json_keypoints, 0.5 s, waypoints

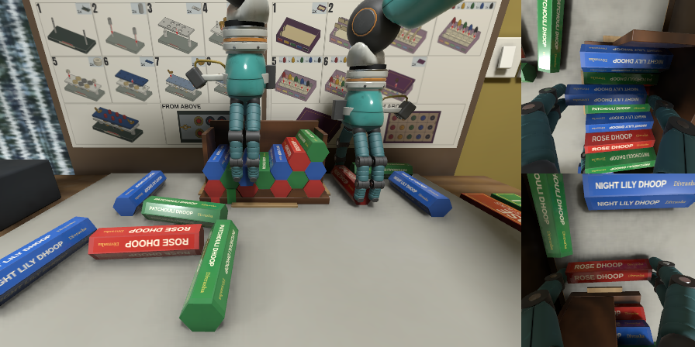R 585 -164 40, 1 0 -100, -100 -2 -1, 111, tips 0 -64 147, 12 64 148, -12 64 147. L 565 21 89, 11 0 -99, 99 -2 11, 116, tips 0 67 146, 12 -66 147, -12 -66 147. Base. Head 0 21. Camera 194 0 192, 94 0 -35, 0 -100 0
{"right": {"points": [584.1, -163.3, 160.0, 650.5, -162.2, 40.5, 519.3, -165.3, 39.6], "thumb": [0.0, -64.1, 146.5], "index": [11.5, 64.2, 147.6], "middle": [-11.5, 64.2, 147.3]}, "left": {"points": [551.4, 21.4, 208.4, 632.8, 20.1, 96.9, 497.4, 22.3, 81.4], "thumb": [0.0, 67.2, 145.9], "index": [11.5, -66.2, 146.6], "middle": [-11.5, -66.1, 146.8]}, "base": [0.0, 0.0, 0.000], "head": [0.001, 0.361]}

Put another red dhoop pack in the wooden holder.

{"right": {"points": [583.6, -160.5, 202.5, 641.8, -159.7, 82.9, 526.8, -162.4, 82.2], "thumb": [0.0, -53.6, 147.4], "index": [11.5, 56.2, 148.6], "middle": [-11.5, 55.3, 148.3]}, "left": {"points": [521.4, 21.3, 219.4, 637.3, 20.4, 143.5, 513.9, 22.2, 81.1], "thumb": [0.0, 68.4, 145.8], "index": [11.5, -67.5, 146.5], "middle": [-11.5, -66.1, 147.0]}, "base": [-0.2, 0.0, 0.000], "head": [0.000, 0.358]}
